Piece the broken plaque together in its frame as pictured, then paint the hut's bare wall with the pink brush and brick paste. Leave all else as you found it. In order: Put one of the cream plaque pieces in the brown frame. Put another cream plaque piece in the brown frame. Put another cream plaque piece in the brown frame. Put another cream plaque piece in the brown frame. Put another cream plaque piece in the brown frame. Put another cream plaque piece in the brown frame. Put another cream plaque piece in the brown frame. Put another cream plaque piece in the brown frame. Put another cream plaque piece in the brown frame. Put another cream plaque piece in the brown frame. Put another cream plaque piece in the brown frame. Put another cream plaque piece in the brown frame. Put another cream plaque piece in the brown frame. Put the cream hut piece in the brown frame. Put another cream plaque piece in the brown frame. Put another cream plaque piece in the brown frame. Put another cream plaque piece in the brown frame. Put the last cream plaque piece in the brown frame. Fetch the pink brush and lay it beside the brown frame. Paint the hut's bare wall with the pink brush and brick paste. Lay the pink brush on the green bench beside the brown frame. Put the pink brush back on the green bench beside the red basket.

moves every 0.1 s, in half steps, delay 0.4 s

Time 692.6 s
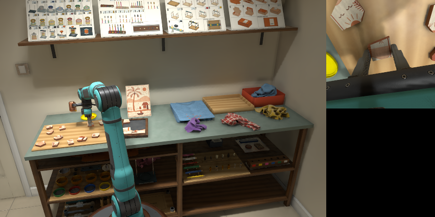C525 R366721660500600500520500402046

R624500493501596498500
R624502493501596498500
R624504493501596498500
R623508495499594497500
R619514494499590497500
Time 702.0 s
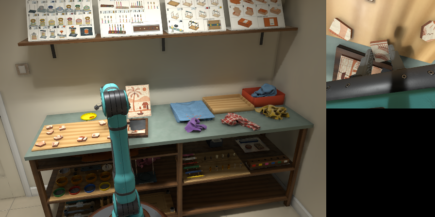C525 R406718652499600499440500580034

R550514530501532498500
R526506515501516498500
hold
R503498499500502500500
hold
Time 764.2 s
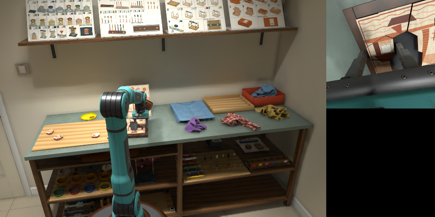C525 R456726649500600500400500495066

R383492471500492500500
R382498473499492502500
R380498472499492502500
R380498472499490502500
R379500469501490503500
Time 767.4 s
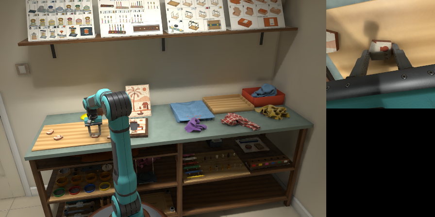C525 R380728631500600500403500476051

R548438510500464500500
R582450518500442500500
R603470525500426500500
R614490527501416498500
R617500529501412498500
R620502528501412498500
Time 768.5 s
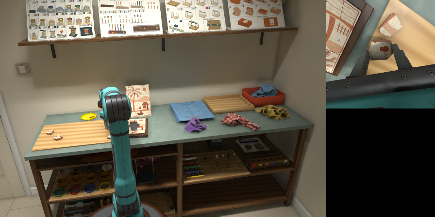C525 R407717638499600500443499418051

R594518524501432498500
R571516516501450498500
R541510507499470497500
R519504503
hold
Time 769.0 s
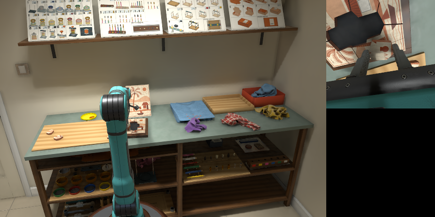C525 R434719646499600500507500400051

hold
hold
hold
R499500497
R499504497
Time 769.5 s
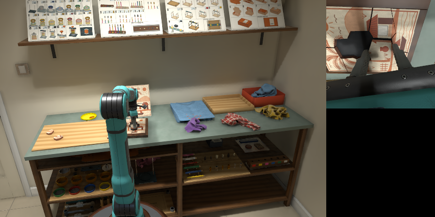C525 R443722648500600499531499405051

R499506497
R498508499
R498510499
R499510497
R501510498502498501500
R501510498
R501506496
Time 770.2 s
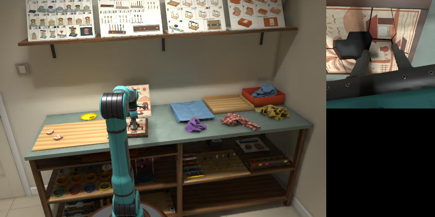C525 R443723648500600499531499405051

R501502491
R501498491
hold
hold
hold
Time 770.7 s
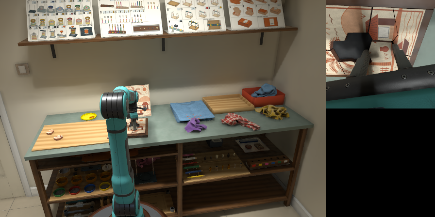C525 R443726648500600500531500405051

R499498497500500500512
hold
hold
hold
R498484496501502498500
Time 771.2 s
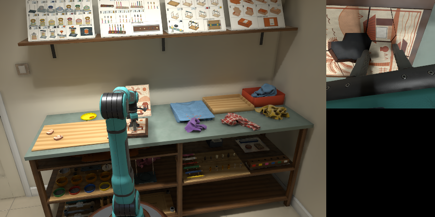C525 R443726647500600500531500405052

R490462493500506500500
R465452480500516500500
R429460458500532500500
R400478441500544500500
R385492432500552500500
R385502432500554500500
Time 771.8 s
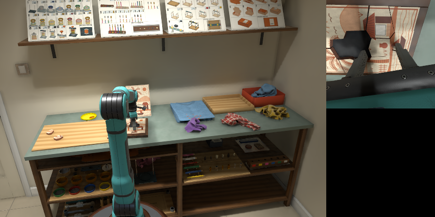C525 R442723647500600500529500404063

R385508434500552500500
R401510443501544503500
R426510456501534503500
R455506473501522503500
R478504486
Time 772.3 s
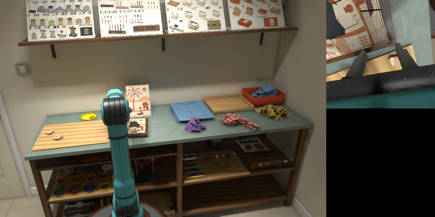C525 R420719634501600500494500400063

hold
hold
hold
R501512498
R499526497
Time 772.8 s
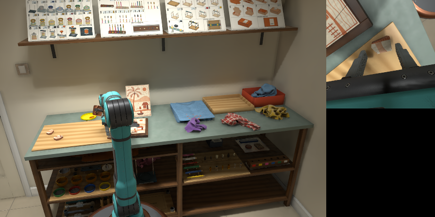C525 R407721626500600500473500404063

R499534497
R499528497
R501516498
hold
hold
hold
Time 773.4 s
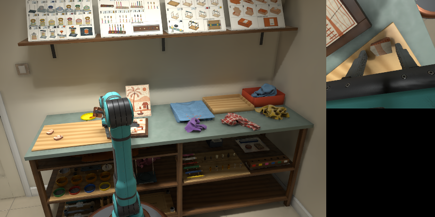C525 R407726626500600500474500404063

R499498497500500500479
hold
hold
hold
R501484498
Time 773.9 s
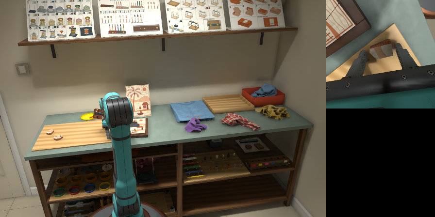C525 R407728626500600500474500404060

R503460499500504500500
R511442509500530500500
R527440525500570500500
R540456538500606500500
R547476545500624500500
R549492546501630498500
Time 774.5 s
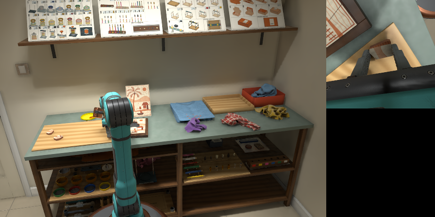C525 R407724626500600500472500404048

R550500547499630497500
R550502547499630497500
R549502546499630497500
R549504546499630497500
R550504547499630497500
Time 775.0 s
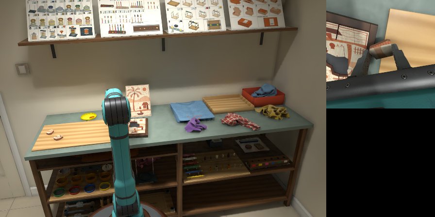C525 R416717636499600500409499458048

R550506547501630498500
R549510546501630498500
R549512546499628497500
R547514545499626497500
R541514539498608499500
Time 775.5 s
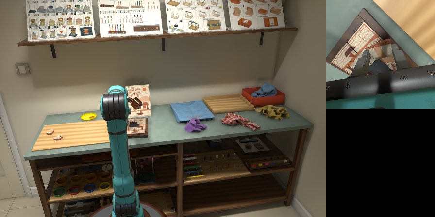C525 R427718647499600499417500556048

R530510527500582500500
R519504515500550500500
R508500505
hold
hold
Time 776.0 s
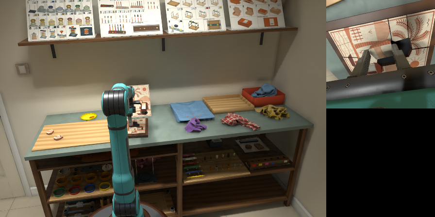C525 R438721658500600500502500600048

hold
R501500498
R501502498
R501506498
R501508498
R501510498
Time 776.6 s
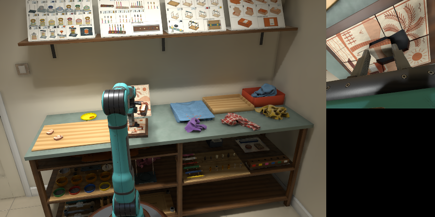C525 R439722659500600500512500599048

R499510497
R499510497
R499508497
R499506497
R496502495
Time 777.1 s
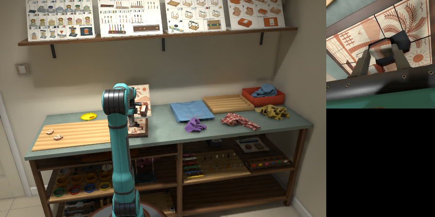C525 R439724659500600500512500599048

R493500496
hold
hold
hold
R499498497500500500510
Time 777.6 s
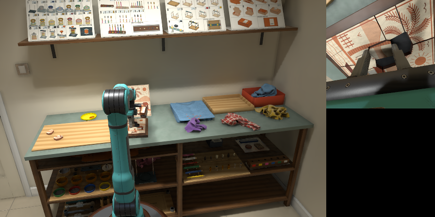C525 R438726659500600500512500599048

R499498497500500500509
hold
hold
R501494498
R495474497
R481454492502496501500
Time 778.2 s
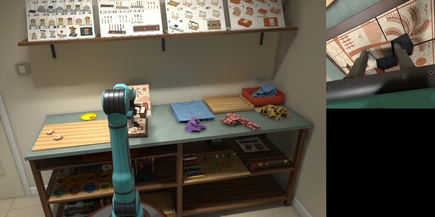C525 R438726658500600499512501599058

R444452483502490501500
R409466474500482500500
R383484467500476500500
R374494465500474500500
R373498464500474500500
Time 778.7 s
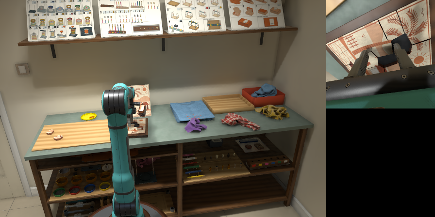C525 R436721658500600500511500599057

R373498464500476500500
R371498463499476502500
R371498463501474503500
R370498465501474503500
R372498466499474502500
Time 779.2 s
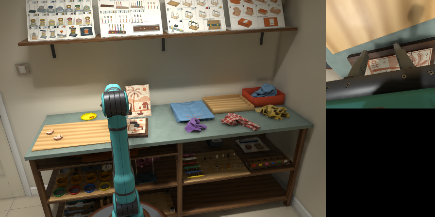C525 R410719651501600500493500600057

R373498464499476502500
R371500463499476502500
R371498463501474503500
R370498465499474502500
R373498464499474502500
